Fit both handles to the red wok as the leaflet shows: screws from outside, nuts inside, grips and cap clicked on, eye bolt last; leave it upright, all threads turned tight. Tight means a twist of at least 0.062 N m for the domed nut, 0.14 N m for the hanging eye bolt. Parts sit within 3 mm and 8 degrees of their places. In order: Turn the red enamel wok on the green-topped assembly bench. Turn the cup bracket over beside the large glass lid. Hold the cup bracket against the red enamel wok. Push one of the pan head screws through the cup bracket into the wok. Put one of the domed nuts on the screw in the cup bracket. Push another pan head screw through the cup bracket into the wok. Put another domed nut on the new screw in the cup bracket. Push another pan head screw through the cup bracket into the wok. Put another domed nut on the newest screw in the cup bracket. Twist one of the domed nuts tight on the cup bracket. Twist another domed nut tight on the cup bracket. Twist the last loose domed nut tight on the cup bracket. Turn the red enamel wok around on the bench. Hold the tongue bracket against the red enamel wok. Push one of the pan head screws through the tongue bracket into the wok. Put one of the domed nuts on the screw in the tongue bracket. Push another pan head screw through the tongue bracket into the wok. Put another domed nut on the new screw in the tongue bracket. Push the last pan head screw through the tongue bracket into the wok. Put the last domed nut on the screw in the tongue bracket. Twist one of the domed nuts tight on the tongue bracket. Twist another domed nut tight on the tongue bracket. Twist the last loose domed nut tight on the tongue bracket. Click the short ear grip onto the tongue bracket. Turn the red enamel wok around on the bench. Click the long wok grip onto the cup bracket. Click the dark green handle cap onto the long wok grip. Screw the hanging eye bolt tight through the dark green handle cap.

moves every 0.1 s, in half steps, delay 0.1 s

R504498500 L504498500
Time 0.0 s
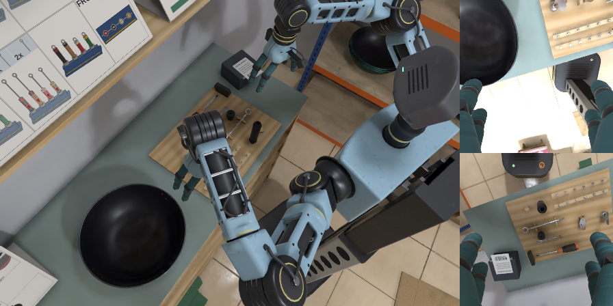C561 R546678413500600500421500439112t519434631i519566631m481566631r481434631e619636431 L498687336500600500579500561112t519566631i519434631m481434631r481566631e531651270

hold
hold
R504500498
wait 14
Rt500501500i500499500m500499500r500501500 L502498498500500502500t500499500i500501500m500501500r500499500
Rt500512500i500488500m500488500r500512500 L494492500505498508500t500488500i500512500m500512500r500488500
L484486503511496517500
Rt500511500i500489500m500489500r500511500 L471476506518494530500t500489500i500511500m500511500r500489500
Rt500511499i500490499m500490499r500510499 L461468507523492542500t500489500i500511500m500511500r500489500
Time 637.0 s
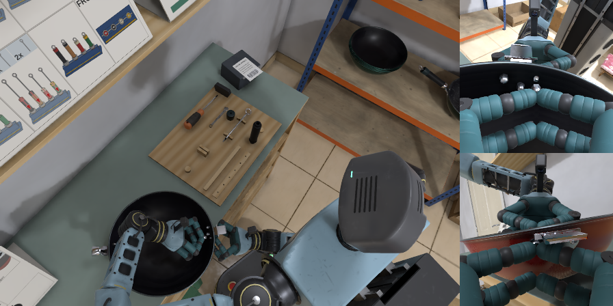C561 R505755312405469492486516598000t519493609i519508609m481506611r481493612e627742308 L500753311583556497510479403000t519507609i519493609m481494608r481506608e459683248

hold
hold
L504498500
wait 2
L508500501498502500500
L512504501498504500500
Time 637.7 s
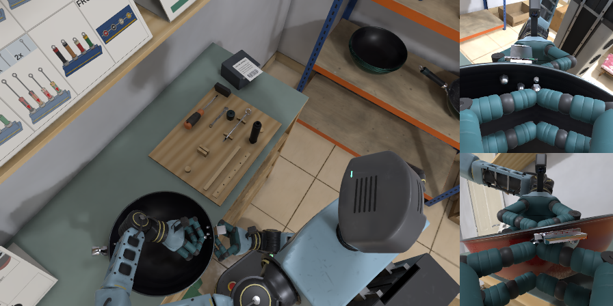C561 R505755312405469492486516598000t519493609i519508609m481506611r481493612e627742308 L500753311583556497510479403000t519507609i519493609m481494608r481506608e459683248

L516506501496506498500
L516506501496506498500
hold
hold
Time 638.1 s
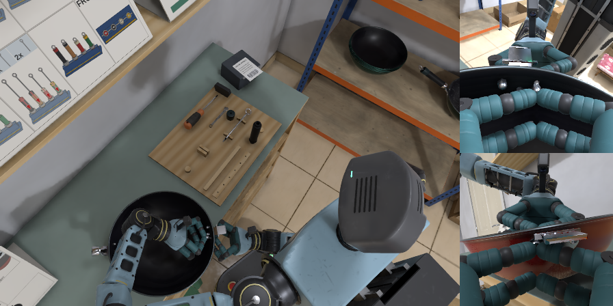C561 R505755312405469492486516598000t519493609i519508609m481506611r481493612e627742308 L502754312583555493507477403000t519507609i519493609m481494608r481506608e458684250

L504500498500502502500
hold
hold
L504498500500500500500
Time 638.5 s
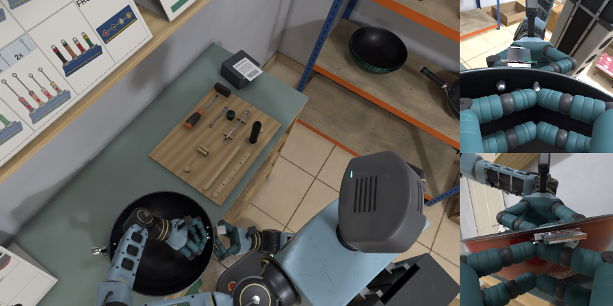C561 R505755312405469492486516598000t519493609i519508609m481506611r481493612e627742307 L502754311583555492506477403000t519507609i519493609m481494608r481506608e458684251

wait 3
L502500498
L504502498
hold
L506502498
hold
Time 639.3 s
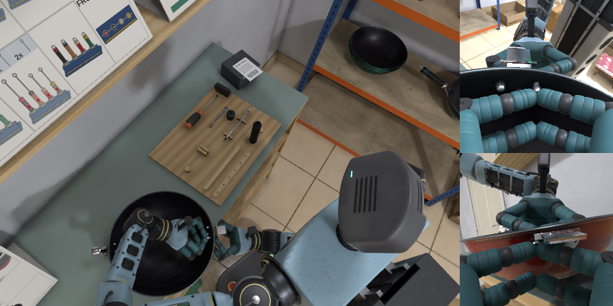C561 R505755312405469492486516598000t519493609i519508609m481506611r481493612e627742307 L502754311583555492506477403000t519507609i519493609m481494608r481506608e458684251

L506502498502498500500
L506500498504494502500
L506500498506492502500
L506500498508490503500
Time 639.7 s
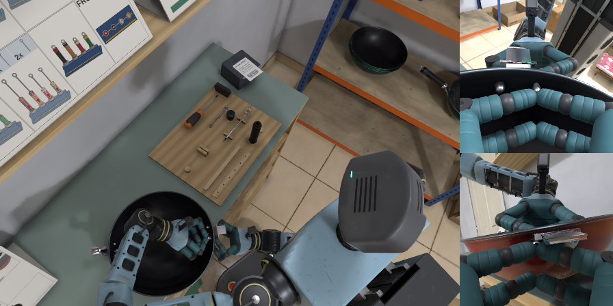C561 R505755312405469492486516598000t519493609i519508609m481506611r481493612e627742308 L503755311583555493507477403000t519507609i519493609m481494608r481506608e458684250

L506500500508490503500
L506500500514494503500
L505500508546510504500
L505498514586530505500
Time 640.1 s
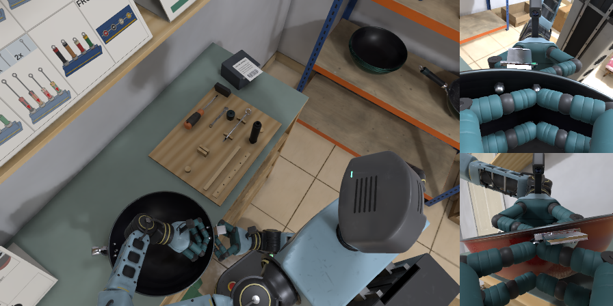C561 R505755312405469492486516598000t519493609i519508609m481506611r481493612e627742308 L503755311583557500512482402000t519507609i519493609m481494608r481506608e459684246

L504496520615548513500
L504492520629554520500
L504486520632552531500
L505482516636550535500
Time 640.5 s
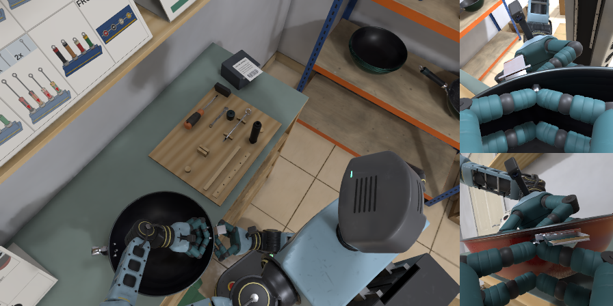C561 R505755312405469492486516598000t519493609i519508609m481506611r481493612e627742308 L503754314581557514492534406000t519507609i519493609m481494608r481506608e461684241

L507480513636548535500
L509478509636548531500
L510478505634550527500
R500498500 L512478501633552523500
